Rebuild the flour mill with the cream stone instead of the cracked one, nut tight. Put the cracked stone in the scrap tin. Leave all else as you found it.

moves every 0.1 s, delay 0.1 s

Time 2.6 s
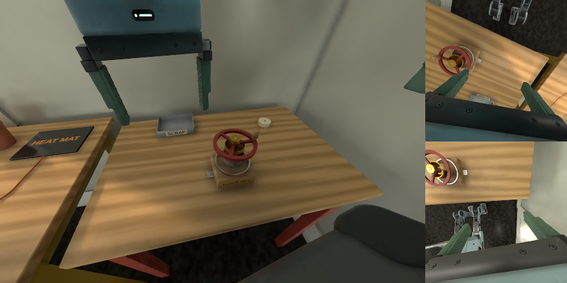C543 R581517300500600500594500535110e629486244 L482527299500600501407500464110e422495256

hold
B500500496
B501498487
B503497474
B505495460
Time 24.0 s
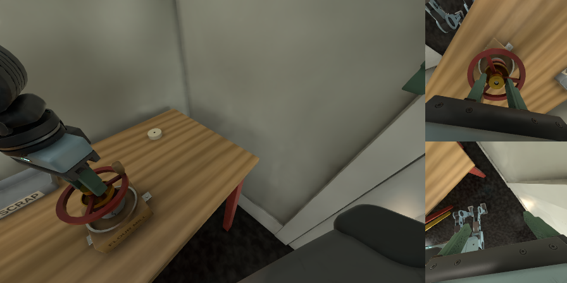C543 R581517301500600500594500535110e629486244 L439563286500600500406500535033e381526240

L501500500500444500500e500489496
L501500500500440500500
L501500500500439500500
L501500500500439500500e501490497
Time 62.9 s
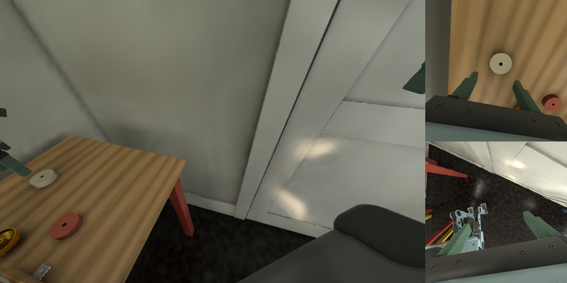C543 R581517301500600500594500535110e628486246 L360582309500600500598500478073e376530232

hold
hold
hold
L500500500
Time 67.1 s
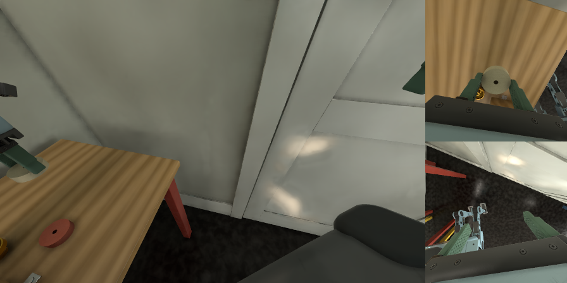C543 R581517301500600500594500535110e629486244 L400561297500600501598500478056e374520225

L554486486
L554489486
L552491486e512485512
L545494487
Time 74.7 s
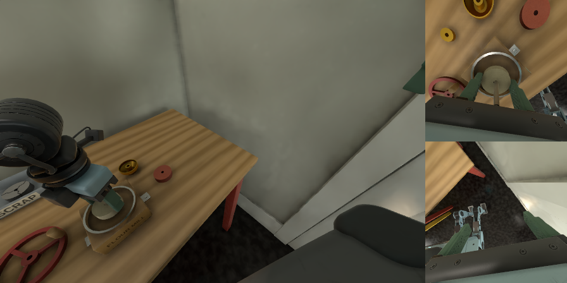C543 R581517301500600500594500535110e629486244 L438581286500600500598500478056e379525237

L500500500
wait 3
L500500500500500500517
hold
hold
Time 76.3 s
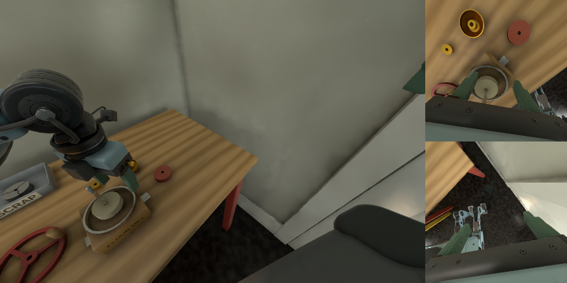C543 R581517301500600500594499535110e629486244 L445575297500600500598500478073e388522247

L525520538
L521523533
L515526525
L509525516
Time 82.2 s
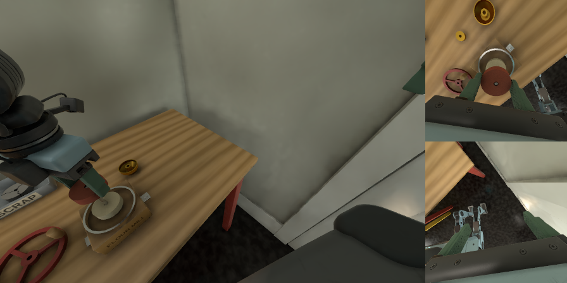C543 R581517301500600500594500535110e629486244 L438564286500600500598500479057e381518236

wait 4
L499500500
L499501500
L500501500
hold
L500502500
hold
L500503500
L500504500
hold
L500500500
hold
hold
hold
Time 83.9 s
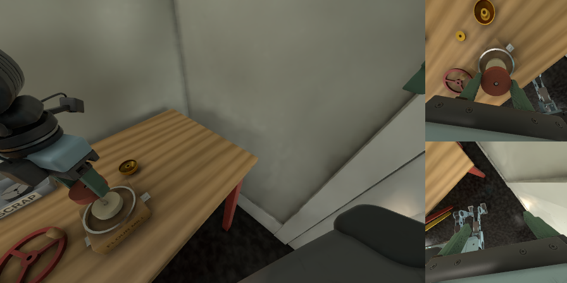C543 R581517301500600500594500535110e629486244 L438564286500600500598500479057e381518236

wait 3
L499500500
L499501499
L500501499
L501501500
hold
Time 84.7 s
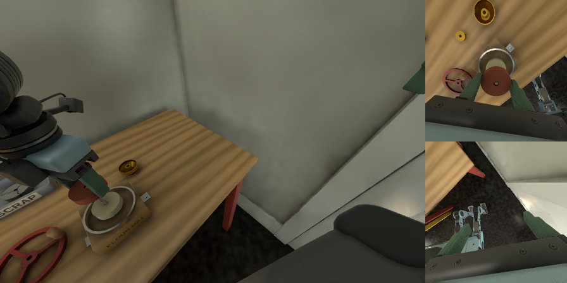C543 R581517301500600500594500535110e629486244 L438564286500600500598500479057e380518236

L500500501
L499499501
hold
L499500500
hold
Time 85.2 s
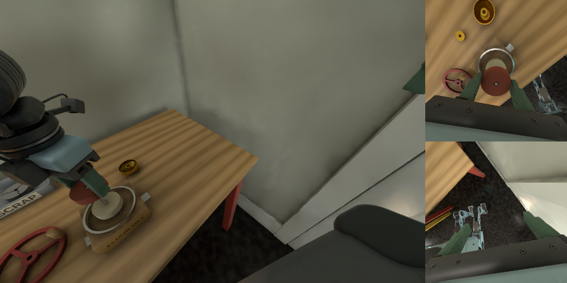C543 R581517301500600500594500535110e629486244 L438564286500600500598500479057e381518236

hold
L500501500
L500502501
L500502501
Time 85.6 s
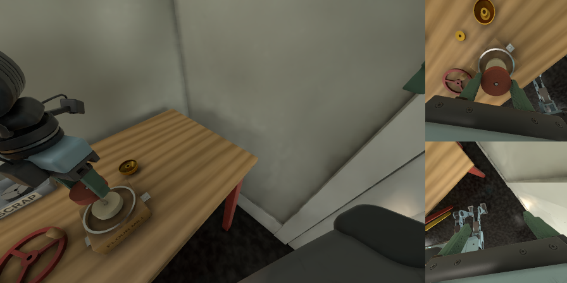C543 R581517301500600500594500535110e629486244 L438564286500600500598500479057e380518236

hold
hold
L500509500
L500518500
L500524500
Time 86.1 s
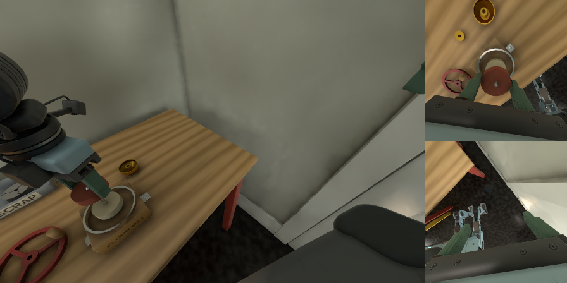C543 R581517301500600500594500535110e629486244 L438566286500600500598500479057e380519236

L500524500
L500520500
L500515500
L500509500
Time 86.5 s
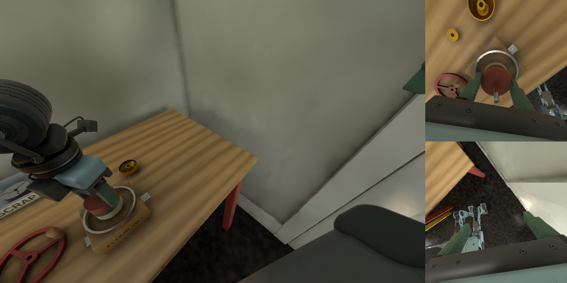C543 R581517301500600500594500535110e629486244 L438576286500600500598500479057e379524237

L500505500
L500502500
hold
hold
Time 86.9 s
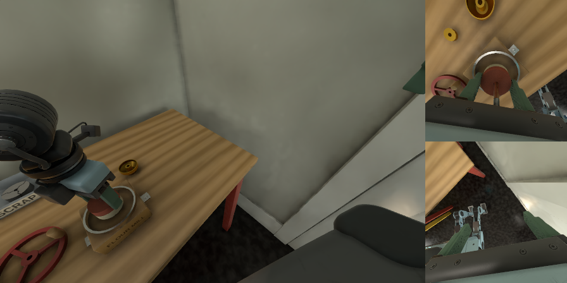C543 R581517301500600500594500535110e629486244 L438578286500600500598500479057e379526237

L500500500
hold
hold
hold
L500500500500500500516
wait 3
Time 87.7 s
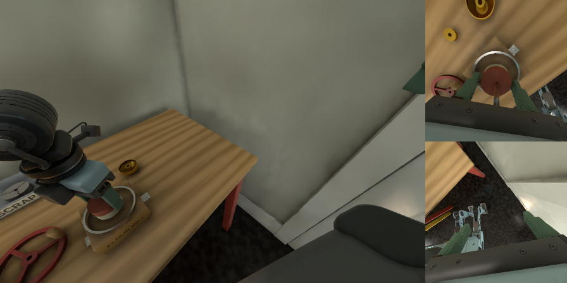C543 R581517301500600500594500535110e629486244 L438578286500600500598500479072e379526237

L500497500
L500489500
L499482507
L495480522
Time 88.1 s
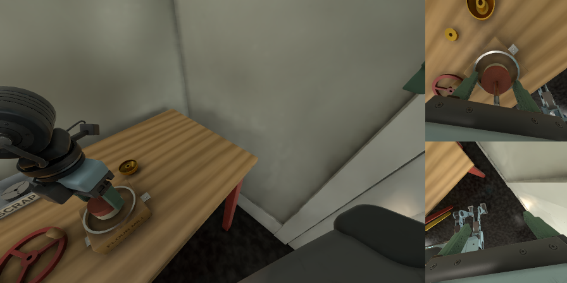C543 R581517301500600500594500535110e629486244 L438576286500600500598500479073e379525237

L491485536
L489495546
L488506549
L488516548e518506522
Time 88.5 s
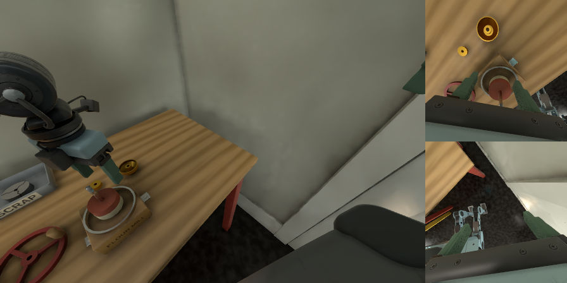C543 R581517301500600500594499535110e629486244 L435570300500600500598500479073e384523243

L489524544
L491529535
L494531525
L497529514
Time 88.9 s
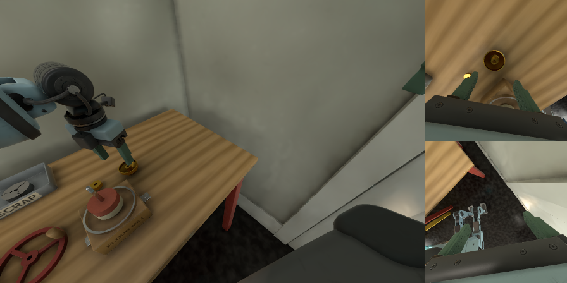C543 R581517301500600500594499535110e629486244 L430579318500600499598500479073e392528252

L499523506501500500500
L500513502
L500506501
hold
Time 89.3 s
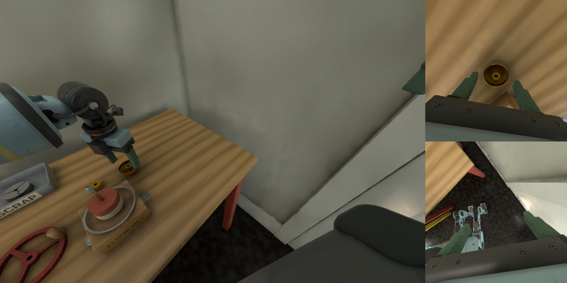C543 R581517301500600500594499535110e629486244 L429589322500600500598500479073e393533254

hold
hold
L499508500
L500516501
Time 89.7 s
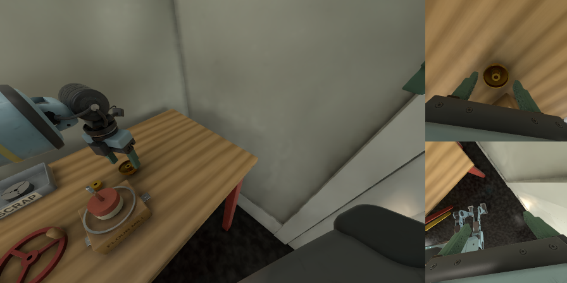C543 R581517301500600500594500535110e629486244 L429589322500600500598500479073e393533254

L500517501
L500513501
L500508500
L500504500
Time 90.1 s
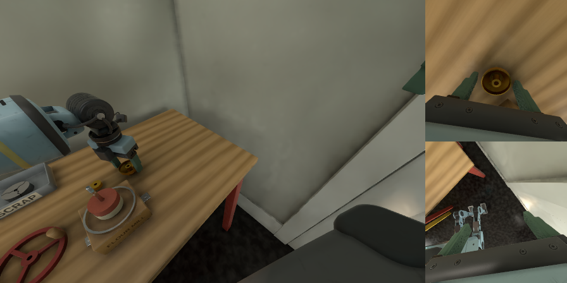C543 R581517301500600500594500535110e629486244 L429596322500600500598500479073e393536255

hold
L500501500
L500500500500500500469
hold
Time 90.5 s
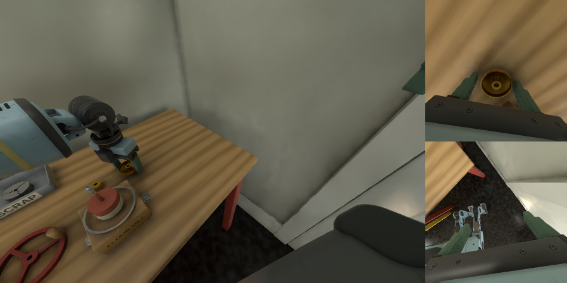C543 R581517301500600500594500535110e629486244 L429597322500600500598500479073e393537255

hold
hold
hold
hold
L500490500
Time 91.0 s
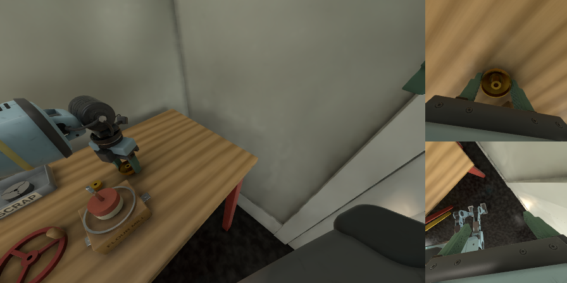C543 R581517301500600500594500535110e629486244 L429597322500600500598500479057e393537255

L500479499
L501464497
L502454494
L503449488
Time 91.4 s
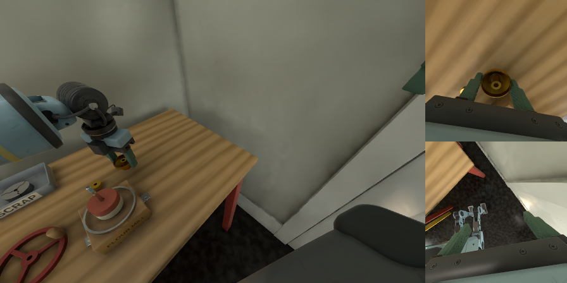C543 R581517301500600500594500535110e629486244 L429586321500600500598500479057e393533254

L504450481e495471489
L506453473e492472485
L508457467
L509463461
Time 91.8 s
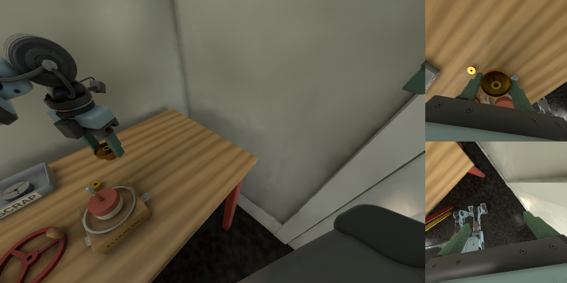C543 R581517301500600500594500535110e629486244 L432565312500600500598500479057e391521249

L510470457
L510479456
L510487458
L508499467
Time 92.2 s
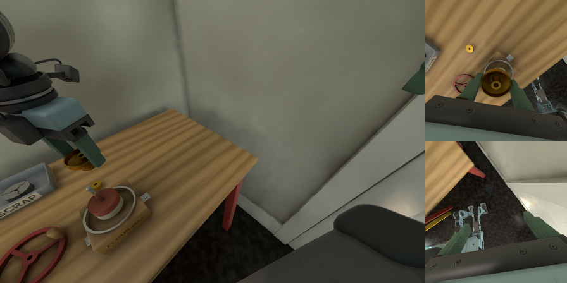C543 R581517301500600500594500535110e629486244 L436553294500600501598500479057e385515241

L505509478
L503511489
L501506497
L500502500
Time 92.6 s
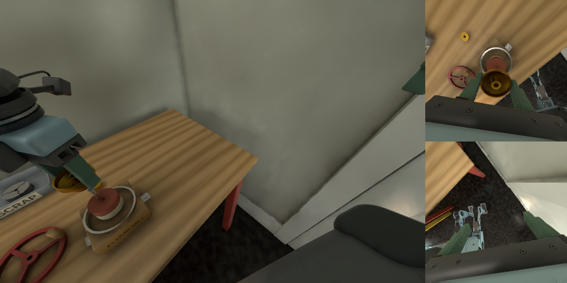C543 R581517301500600500594500535110e629486244 L438556286500600500598500479057e382516236

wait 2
L500500500
L500501500
L500502501
L500504501
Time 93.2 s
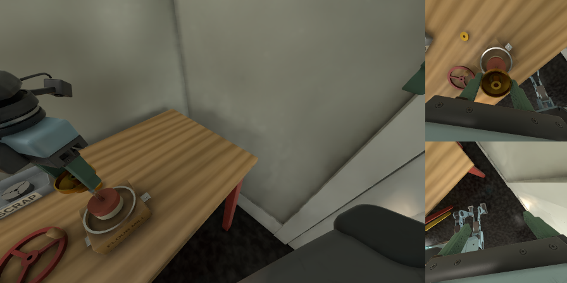C543 R581517301500600500594500535110e629486244 L438556286500600500598500479057e381516236

L501505500
L500505499
L500505499
L500506500
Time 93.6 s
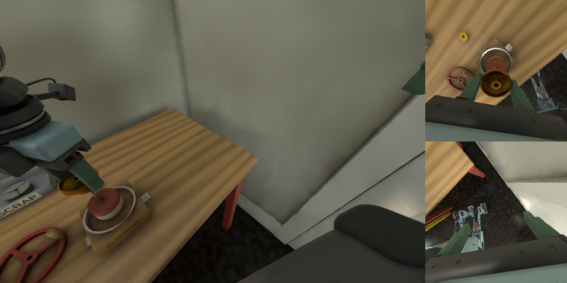C543 R581517301500600500594500535110e629486244 L438558286500600500598500479057e381517236

L500506500
L500505500
L500505500e500499499
L500505500
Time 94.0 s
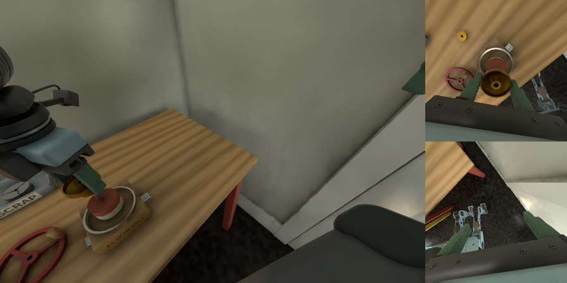C543 R581517301500600500594500535110e629486244 L438561286500600500598500479057e381518236

L500505500
L500506500
L500506500
L500504500
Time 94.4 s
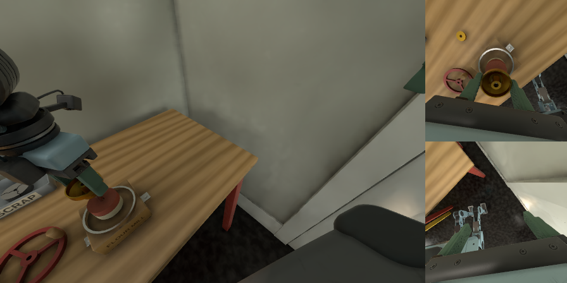C543 R581517300500600500594500535110e629486244 L438563286500600500598500479057e381518236

hold
hold
hold
L500508500
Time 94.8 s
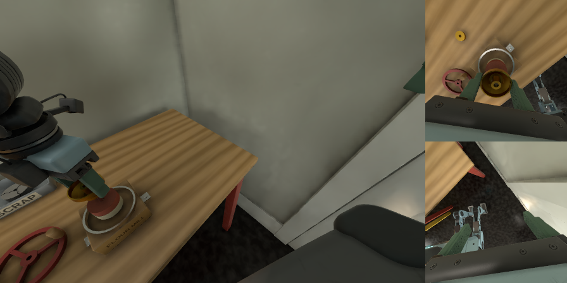C543 R581517300500600500594500535110e629486244 L438564286500600500598500479057e380519236

L500516500
L500518500
L500514500
L500509500
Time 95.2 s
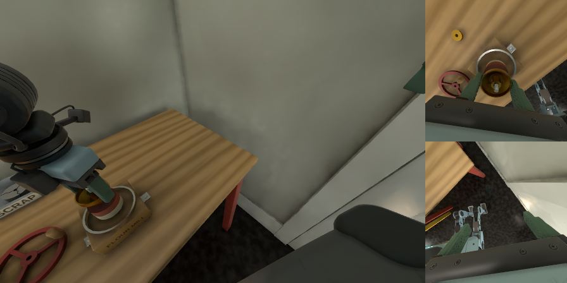C543 R581517300500600500594500535110e629486244 L438570286500600500598500479057e380522236

L500505500
L500502500
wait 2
L500502500500500500516
hold
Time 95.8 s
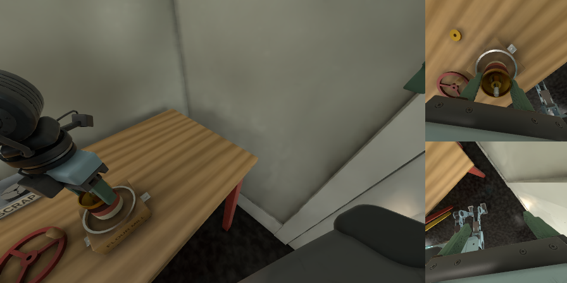C543 R581517301500600500594500535110e629486244 L438572286500600500598500479057e379523237

hold
hold
L500492500
L500478500
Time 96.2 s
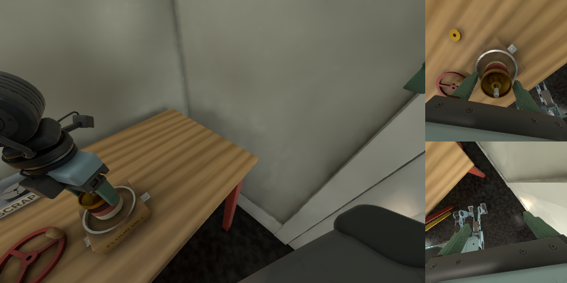C543 R581517300500600500594500535110e629486244 L438572286500600500598500479073e379523237

L495467497
L484463493e495483484
L471471487500500500516
L460487481
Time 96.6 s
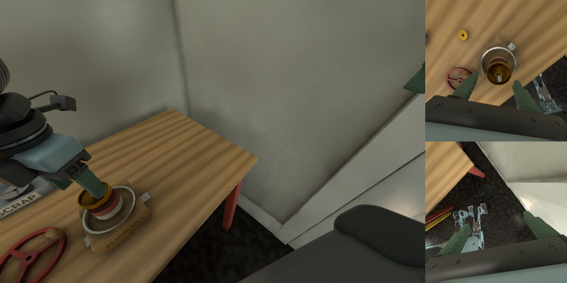C543 R581517300500600500594500535110e628486244 L435560285500600500598500479073e379518233

L455503478
L455513478
L458520479
L460525481e486516460
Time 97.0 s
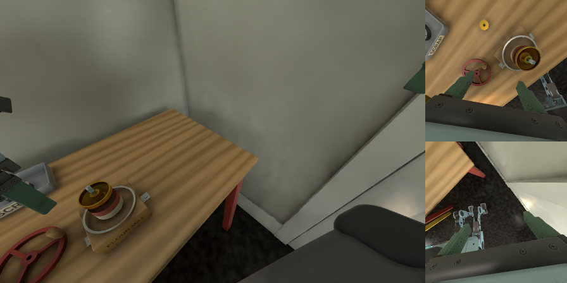C543 R581517300500600500594500535110e629486244 L417559276500600500598500479089e370522217

L463530482
L466534484
L471539486
L477542489500500500500
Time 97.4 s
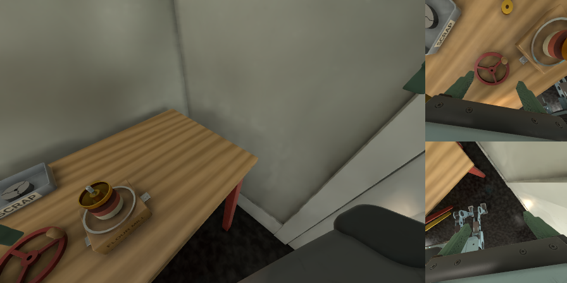C543 R581517301500600500594500535110e629486244 L401572268500600500598500479089e365530201

L485540493
L492534496
L497526498
L499518499
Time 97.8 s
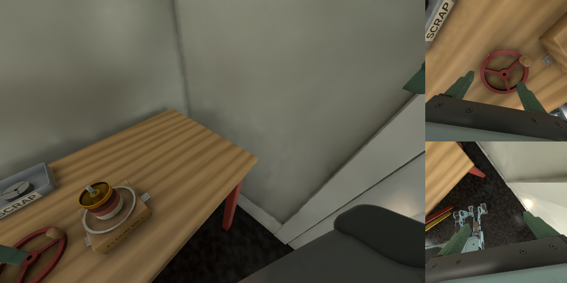C543 R581517301500600500594500535110e629486244 L393589264500600500598500479089e364537193

L500510500
L500504500
hold
hold
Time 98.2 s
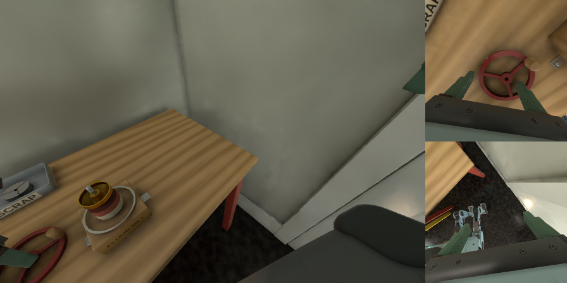C543 R581517301500600500594500535110e629486244 L393594264500600500598500479089e364538193

L500505501
L499510501
L499511501
L500508500
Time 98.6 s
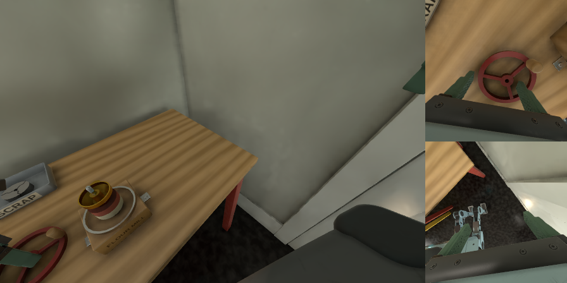C543 R581517301500600500594500535110e629486244 L393596264500600500598500479089e364539193

L501505500
L500503500
hold
hold
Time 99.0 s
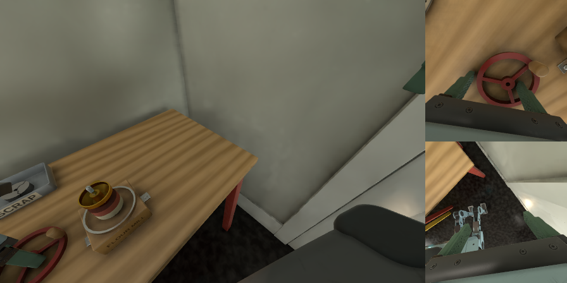C543 R581517301500600500594500535110e629486244 L393599264500600500598500479089e364540193

L500500500500500499471
hold
L500500500500500500500
hold
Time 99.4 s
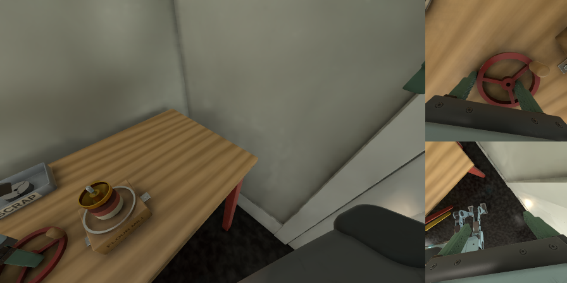C543 R581517301500600500594500535110e629486244 L393599264501600500598499479076e364540193

hold
hold
L500490500e500494500
L500479500e500491500
L502466502e500489502
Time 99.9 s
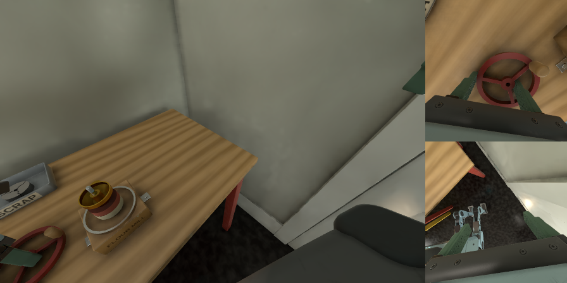C543 R581517301500600500594499535110e629486244 L393597264500600500598500479075e364539193

L505458503
L510453506
L516454509
L522456513
